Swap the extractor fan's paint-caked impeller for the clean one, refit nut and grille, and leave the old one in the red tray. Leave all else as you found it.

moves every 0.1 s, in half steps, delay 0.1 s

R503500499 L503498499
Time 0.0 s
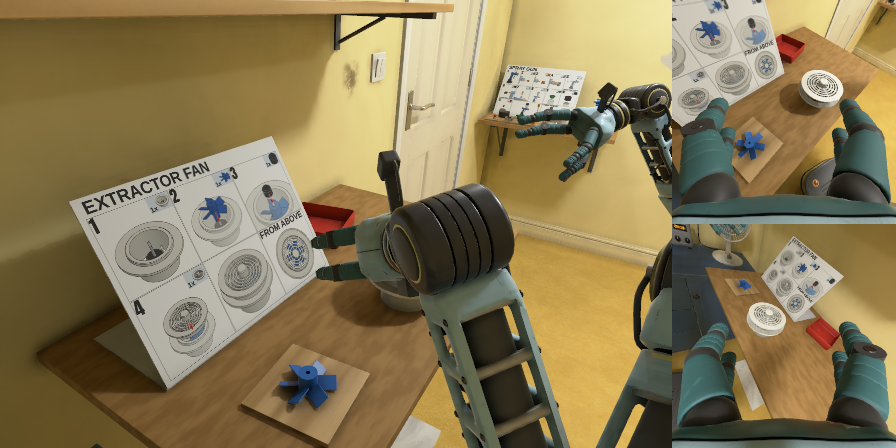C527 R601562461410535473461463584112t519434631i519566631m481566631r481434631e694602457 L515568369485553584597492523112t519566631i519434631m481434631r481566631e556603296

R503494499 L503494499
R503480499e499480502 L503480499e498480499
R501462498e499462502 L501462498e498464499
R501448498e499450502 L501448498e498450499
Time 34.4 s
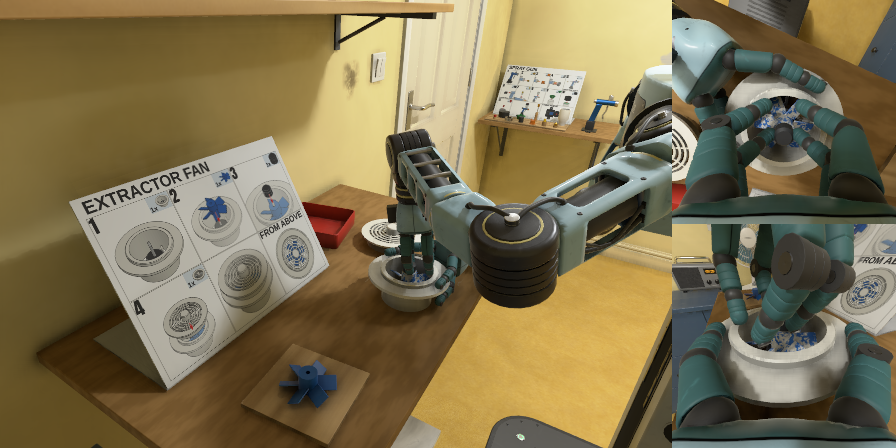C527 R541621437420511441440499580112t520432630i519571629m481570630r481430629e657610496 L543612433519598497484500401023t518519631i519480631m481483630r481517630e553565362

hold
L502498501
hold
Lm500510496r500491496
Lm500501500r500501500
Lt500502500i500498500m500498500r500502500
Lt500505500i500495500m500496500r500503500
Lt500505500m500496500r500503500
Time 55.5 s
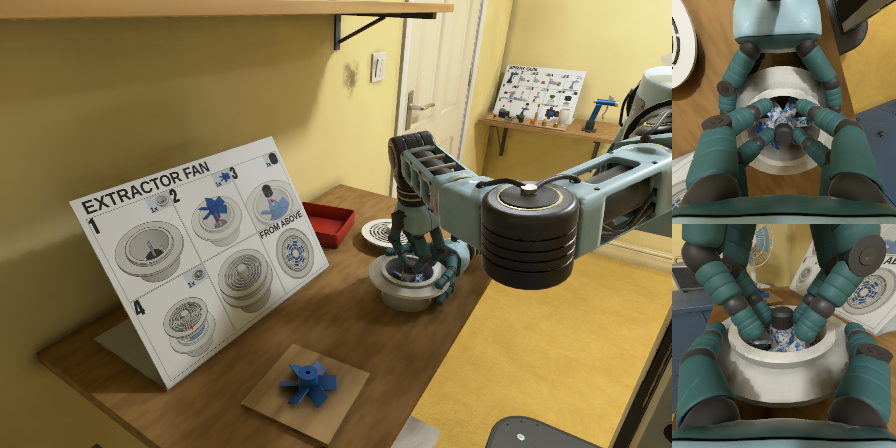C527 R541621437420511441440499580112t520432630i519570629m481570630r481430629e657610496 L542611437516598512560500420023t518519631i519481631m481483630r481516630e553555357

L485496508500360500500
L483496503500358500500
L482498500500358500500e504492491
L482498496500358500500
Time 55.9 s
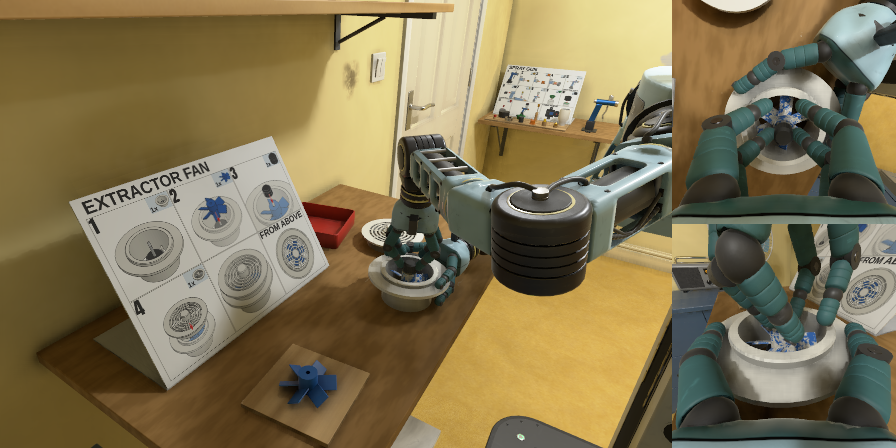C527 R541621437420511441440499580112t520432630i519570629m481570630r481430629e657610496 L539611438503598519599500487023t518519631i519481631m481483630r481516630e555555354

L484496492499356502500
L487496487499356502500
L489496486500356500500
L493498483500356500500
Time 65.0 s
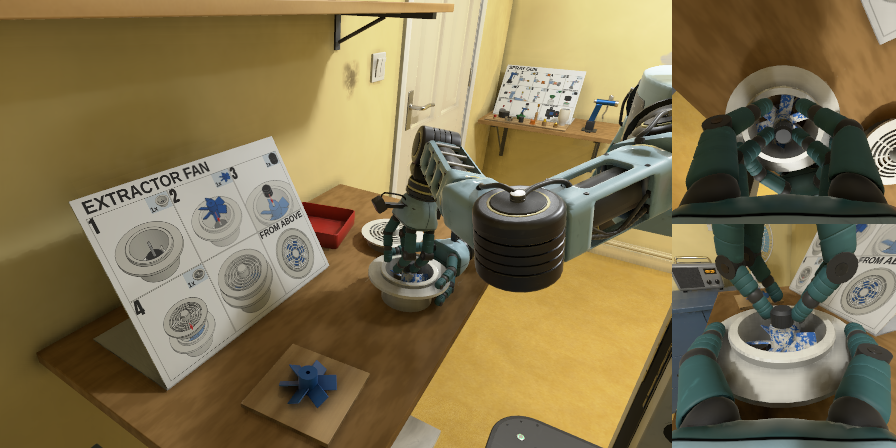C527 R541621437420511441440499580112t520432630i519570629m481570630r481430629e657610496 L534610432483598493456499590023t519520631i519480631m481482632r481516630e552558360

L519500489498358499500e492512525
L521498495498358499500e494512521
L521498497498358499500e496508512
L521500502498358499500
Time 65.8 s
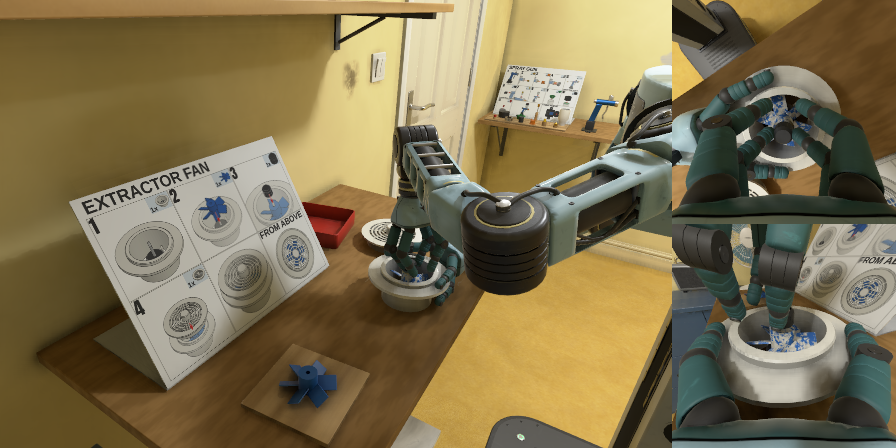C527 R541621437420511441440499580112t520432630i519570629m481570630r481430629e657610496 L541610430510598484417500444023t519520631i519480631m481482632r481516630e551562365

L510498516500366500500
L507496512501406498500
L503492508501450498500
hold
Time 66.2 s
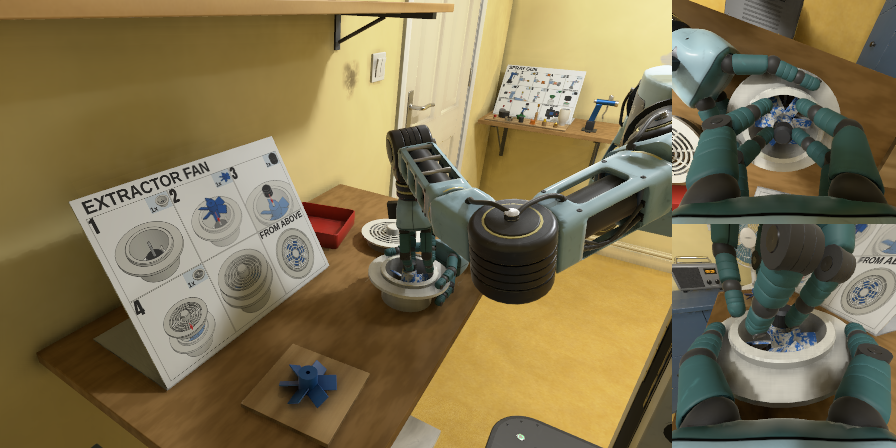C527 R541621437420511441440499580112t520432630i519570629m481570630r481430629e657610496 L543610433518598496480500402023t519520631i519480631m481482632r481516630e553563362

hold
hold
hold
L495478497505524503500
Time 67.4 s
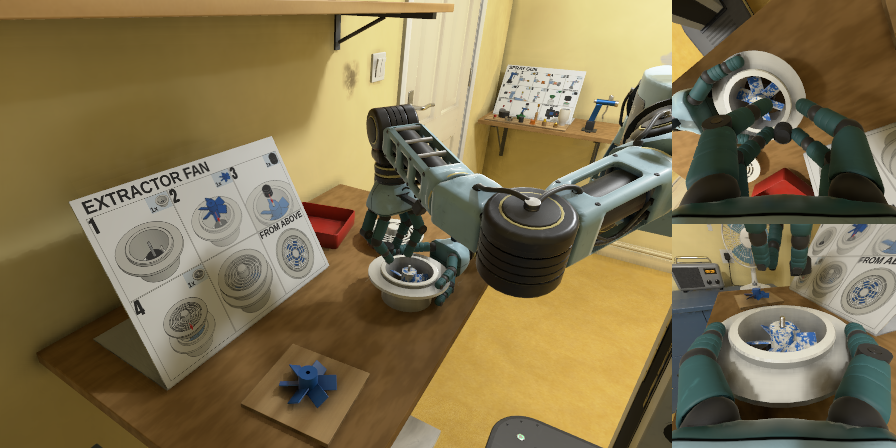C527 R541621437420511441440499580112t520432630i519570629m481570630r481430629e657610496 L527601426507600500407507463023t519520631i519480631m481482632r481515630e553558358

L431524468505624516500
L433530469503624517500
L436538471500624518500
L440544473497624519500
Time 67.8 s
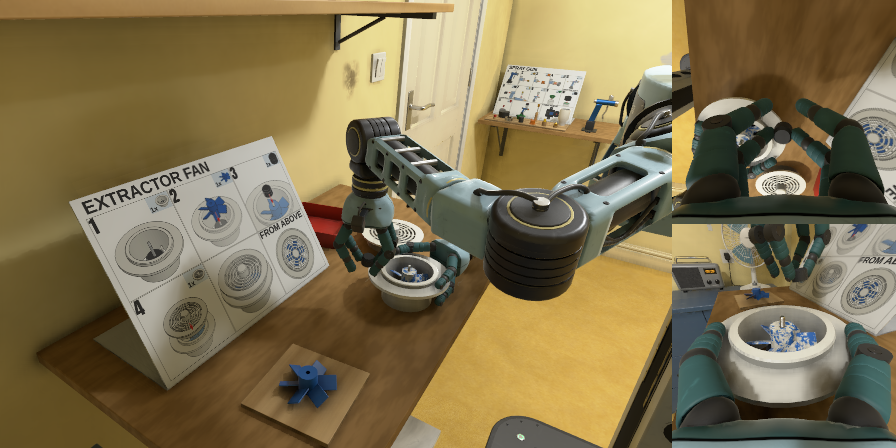C527 R541621437420511441440499580112t520432630i519570629m481570630r481430629e657610496 L515605421499600501407498536023t519520631i519480631m481482632r481515630e555557356

L444550474495624520500
L447556476493624519500
L454560480488624519500
L464564482487618518500
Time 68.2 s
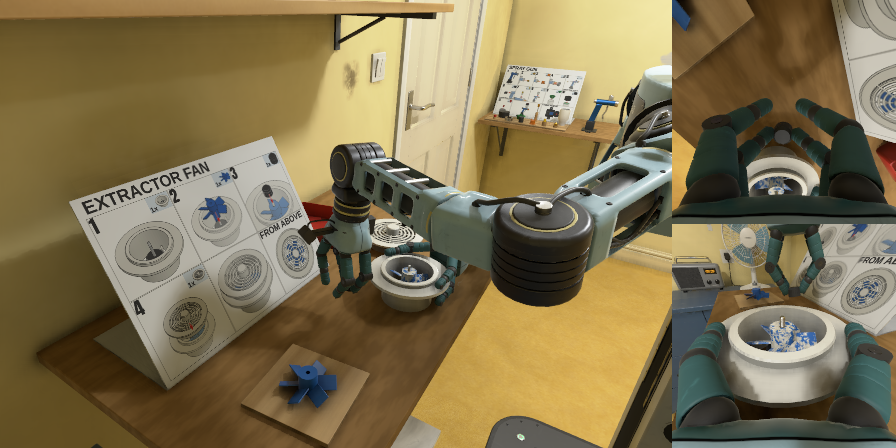C527 R541621437420511441440499580112t520432630i519570629m481570630r481430629e657610496 L504614416490599503456493590023t519520631i519480631m481482632r481515630e556558354

L473562487487608518500
L486556493490580515500e505504494
L495544497495550511500e502500496
L500528500
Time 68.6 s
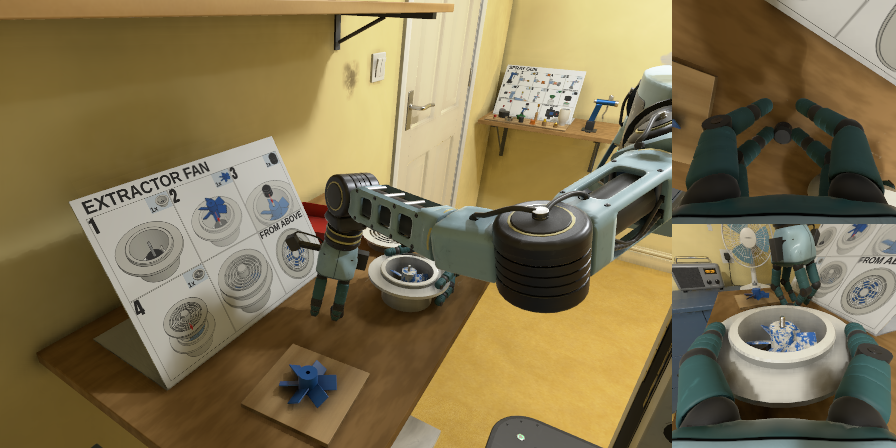C527 R541621437420511441440499580112t520432630i519570629m481570630r481430629e657610496 L499624414482598504514499599023t519520631i519480631m481482632r481515630e557559354

L501512498499508502500
hold
hold
hold
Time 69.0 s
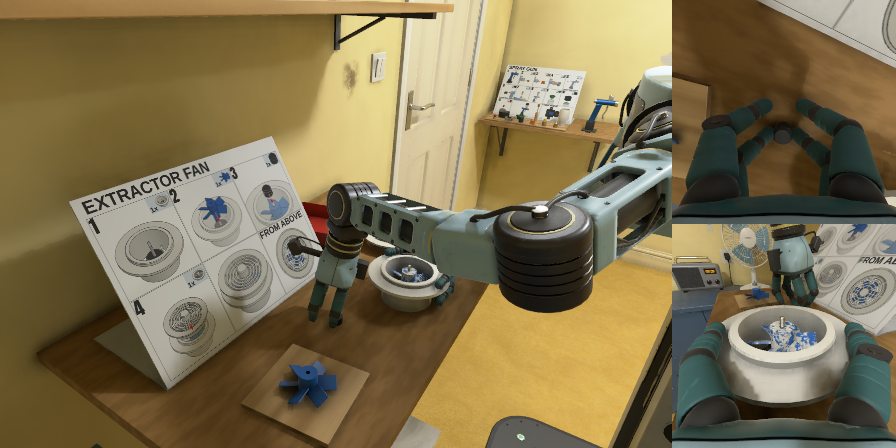C527 R541621437420511441440499580112t520432630i519570629m481570630r481430629e657610496 L499626414481598504520500598023t519520631i519480631m481482632r481515630e557559353

Lm500512496r500487495
Lm500504499r500496499
Lt500501500i500499500m500499500r500501500
L502498501t500504500i500496500m500497500r500503500
L502488501t500506500i500494500m500495500r500505500
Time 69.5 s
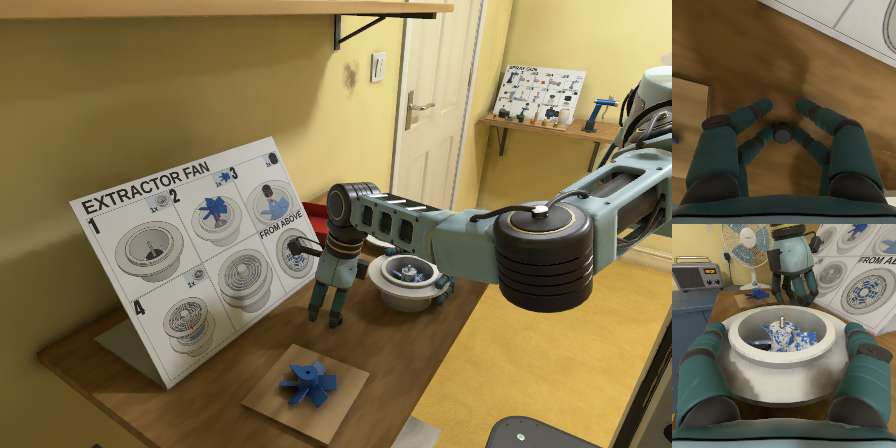C527 R541621437420511441440499580112t520432630i519570629m481570630r481430629e657610496 L499626414481598504520500598024t519520631i519480631m481480632r481517630e557559353

L501474503500502500500m500492499r500507500
L506452505504512502500m500495499
L515434510507524504500r500504501
L535418520514542507500
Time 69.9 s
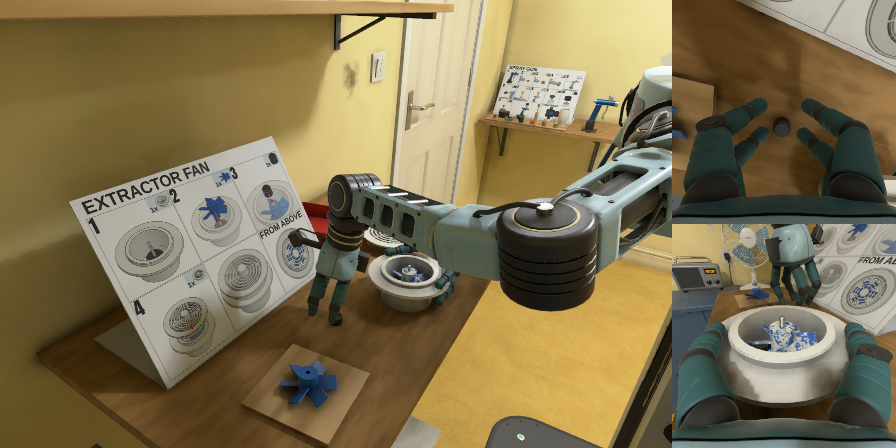C527 R541621437420511441440499580112t520432630i519570629m481570630r481430629e657610496 L500621414481598506524499597035t519526631i519475631m481474631r481524630e557558352

L556410530520556510500r500502501
L579412544522568513500m500501500r500501500
L594422553523572516500
L607440560523574520500
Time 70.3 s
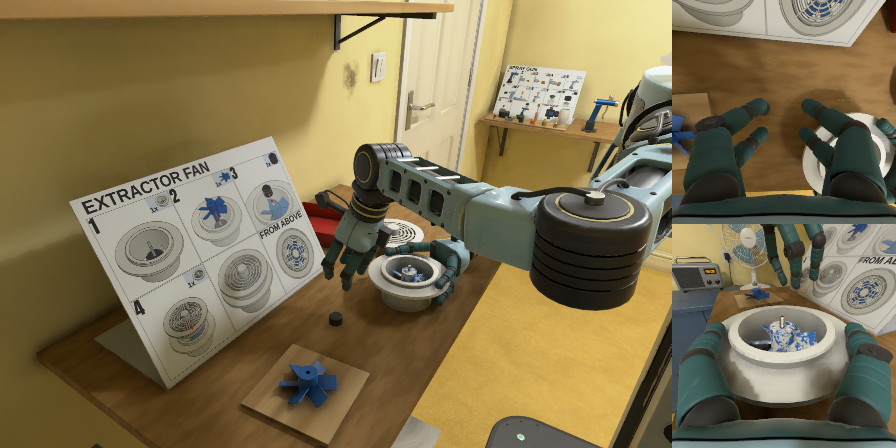C527 R541621437420511441440499580112t520432630i519571629m481570630r481430629e657610496 L510606420479595523555492583035t519526631i519474631m481474631r481525631e562552345

L611456564524570523500
L606480561523564525500
L597500557522558524500
L578522545520548523500
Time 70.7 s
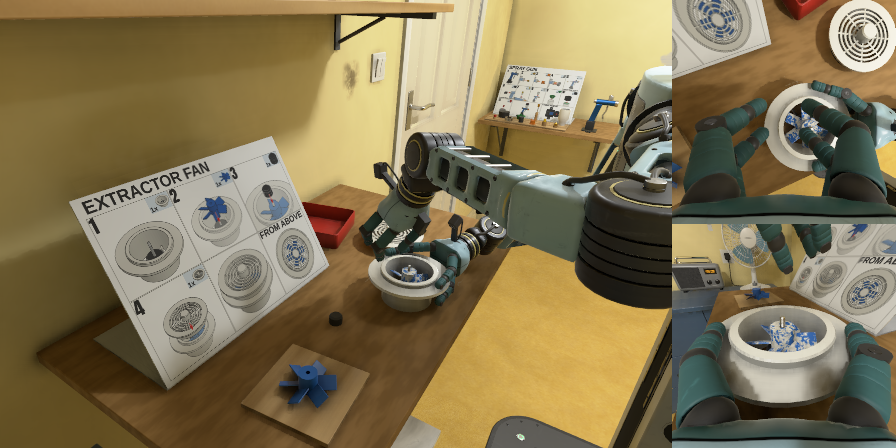C527 R541621437420511441440499580112t520432630i519571629m481570630r481430629e657610496 L528599431479587544584494554035t519526631i519474631m481475631r481526631e569546338

L559532534516538521500
L535526520511524514500
L518514509
hold
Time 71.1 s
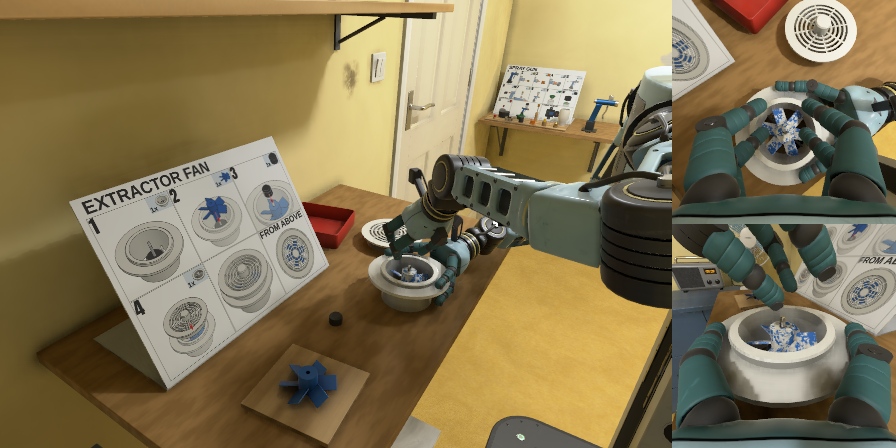C527 R541621437420511441440499580112t520432630i519571629m481570630r481430629e657610496 L537603437479581555594500535035t519526631i519474631m481475631r481526631e572544336

hold
hold
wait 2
L501502503
hold
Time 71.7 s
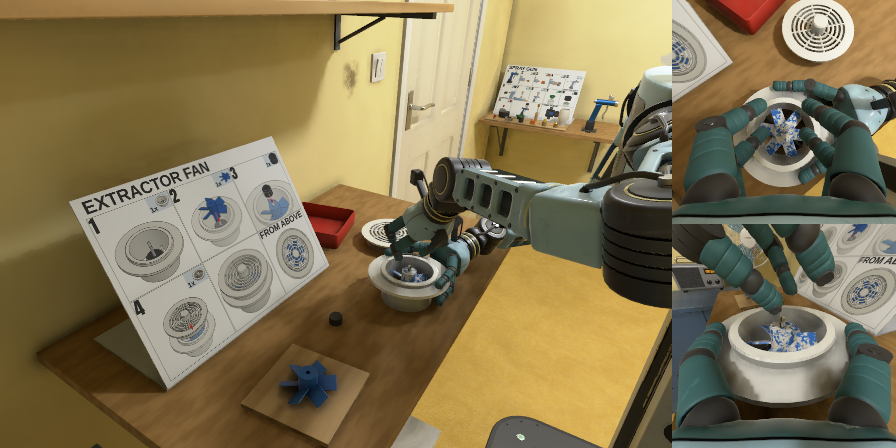C527 R541621437420511441440499580112t520432630i519571629m481570630r481430629e657610496 L537604437480581556594500534035t519526631i519474631m481475631r481526631e572544335

hold
L502500501
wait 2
L502522501
L502546501
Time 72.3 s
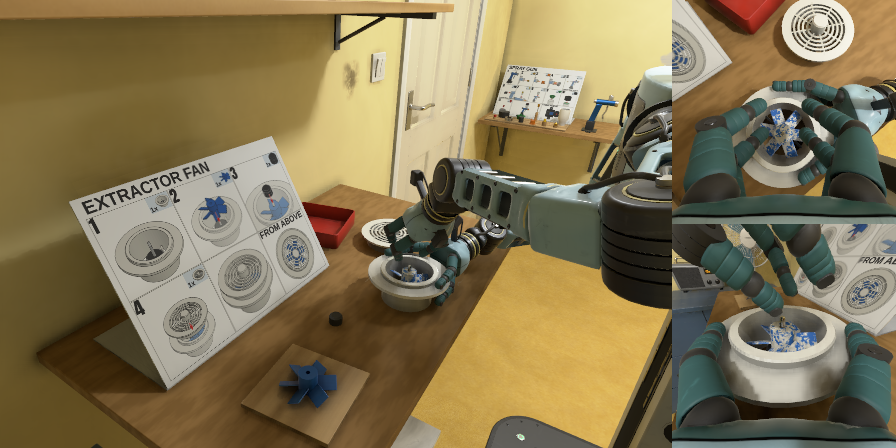C527 R541621437420511441440499580112t520432630i519571629m481570630r481430629e657610496 L537605437480581556594500534035t519526631i519474631m481475631r481526631e572545336

L500556500
L500548500
L502530501
hold
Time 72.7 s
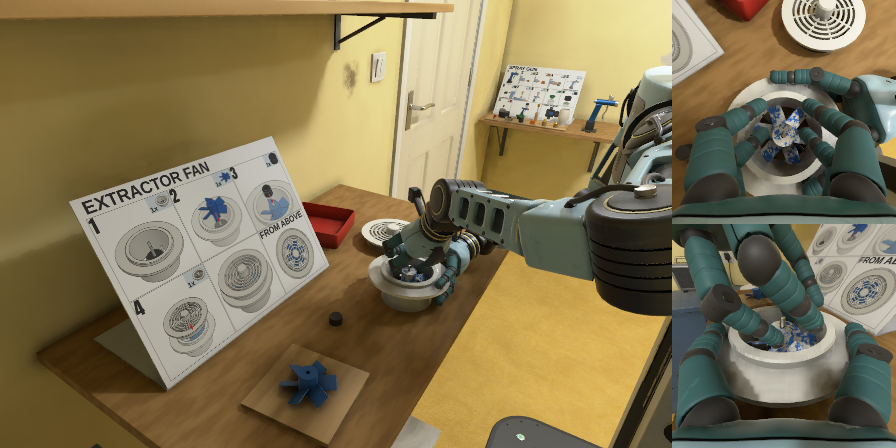C527 R541621437420511441440499580112t520432630i519571629m481570630r481430629e657610496 L537613437480581556594500534035t519526631i519474631m481475631r481526631e570547336

hold
hold
Lt500497500i500503500m500509500r500491500
hold
Lm500507500
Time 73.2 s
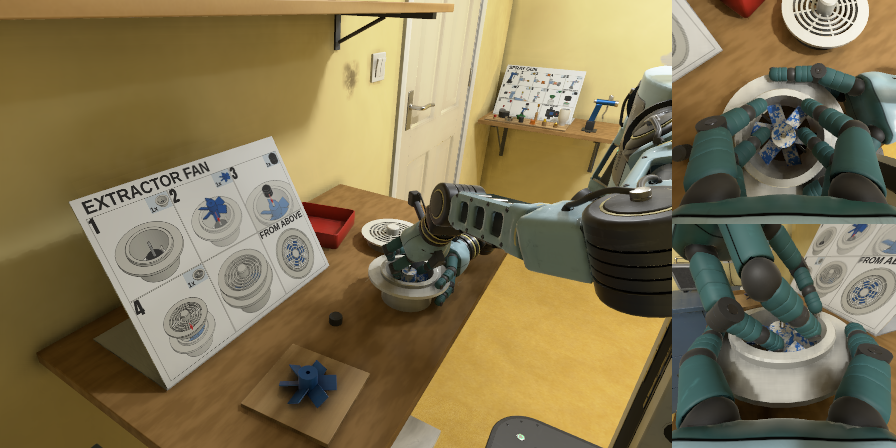C527 R541621437420511441440499580112t520432630i519571629m481570630r481430629e657610496 L537614437480581556594500534033t519524631i519476631m481478631r481522631e570547337

Lm500505499r500495500
Lm500508498r500492499
Lm500511497r500489498
Lm500514496r500486497
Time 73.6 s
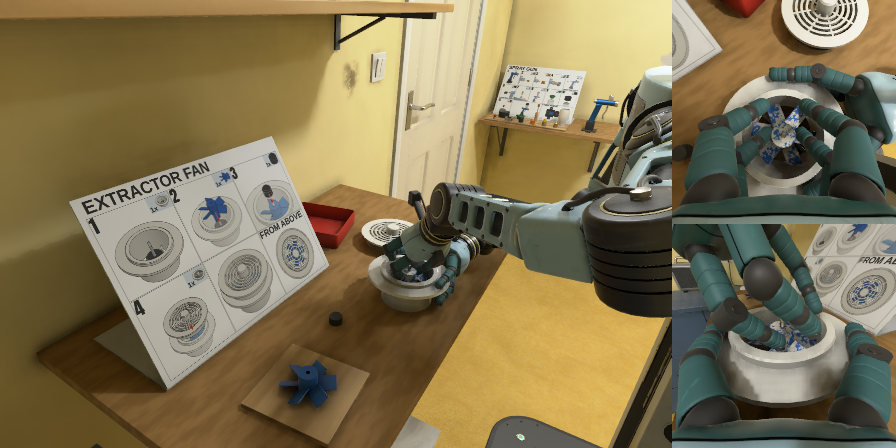C527 R541621437420511441440499580112t520432630i519571629m481570630r481430629e657610496 L537614437480581556594500534029t519523631i519477631m481480632r481520632e570547337

Lm500516496r500484496
Lm500517495r500483494
hold
hold
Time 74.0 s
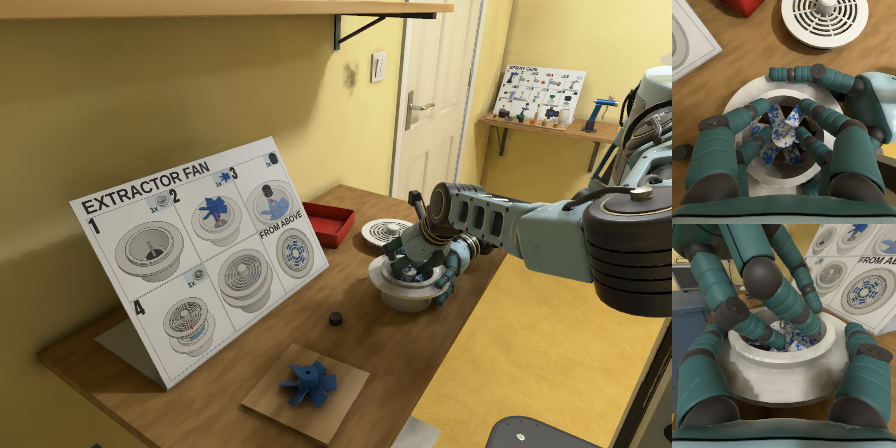C527 R541621437420511441440499580112t520432630i519571629m481570630r481430629e657610496 L537614437480581556594500534029t519523631i519477631m481481632r481519632e570547337

L500474500
L498446504
L488418519500496500500
L474410539498492499500
L450422569498486499500
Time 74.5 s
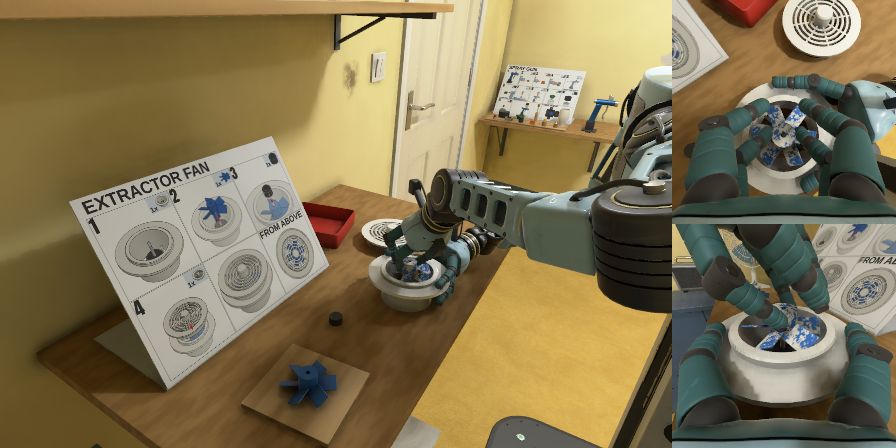C527 R541621437420511441440499580112t520432630i519571629m481570630r481430629e657610496 L536604438479581555594500535029t519523631i519477631m481482632r481519632e569546337

L432440596498480499500e417554586
L422460613498478499500e409560616
L416472621497476501500e415552632
L415484623499476502500
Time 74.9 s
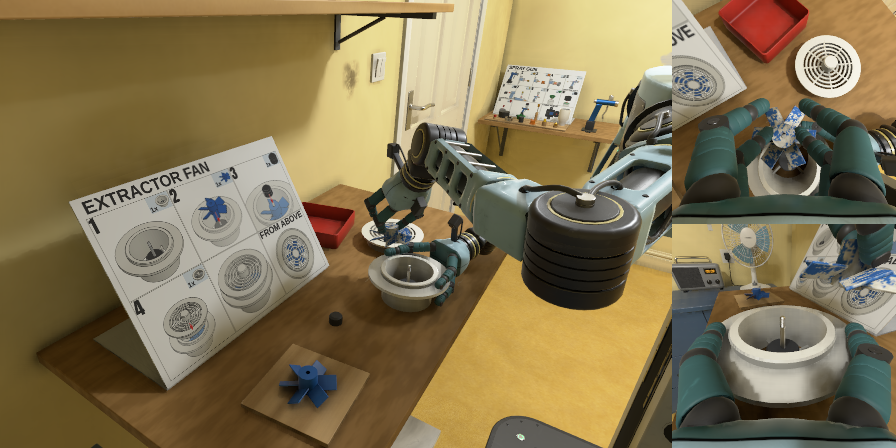C527 R541621437420511441440499580112t520432630i519571629m481570630r481430629e657610496 L526595451475582552590499544029t519523631i519477631m481482632r481519632e559554349

L415494623501474503500
L415504623501474503500
L416514621501474503500
L416524619500474504500
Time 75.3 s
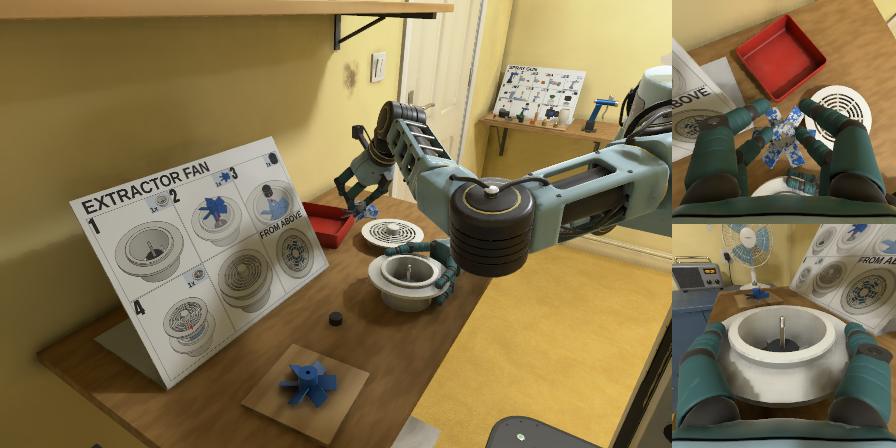C527 R541621437420511441440499580112t520432630i519570629m481570630r481430629e657610496 L509594475468583547582499558029t519523631i519477631m481482632r481519632e546561380

L419532614502476505500
L426540604502478505500
L436546589504480506500
L451552567504482506500
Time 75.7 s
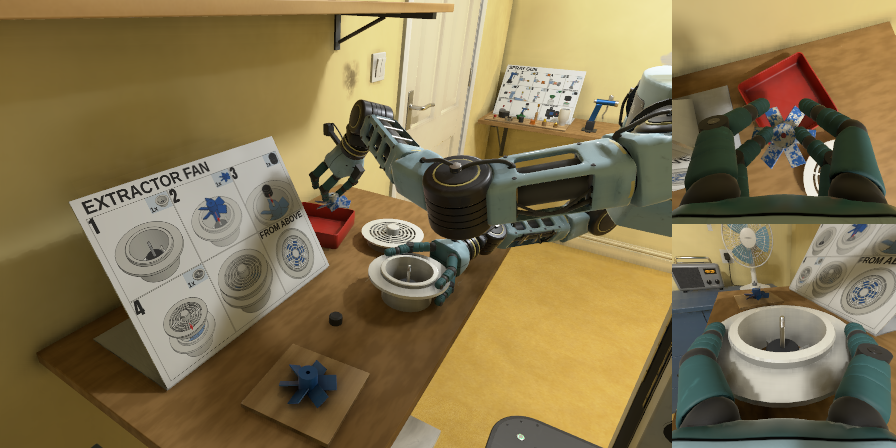C527 R541621437420511441440499580112t520432630i519570629m481570630r481430629e657610496 L496599492462582542574499567029t519523631i519477631m481482632r481519632e546562399

L465552548504486506500
L480536526502490505500
hold
L497506501501498503500
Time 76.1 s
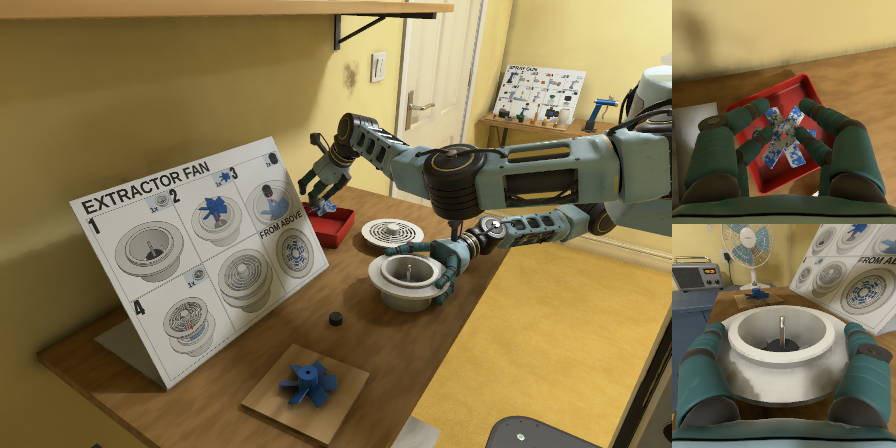C527 R541621437420511441440499580112t520432630i519570629m481570630r481430629e657610496 L489607502457581540568500574029t519523631i519477631m481482632r481519632e549562413

hold
hold
L500500500
hold
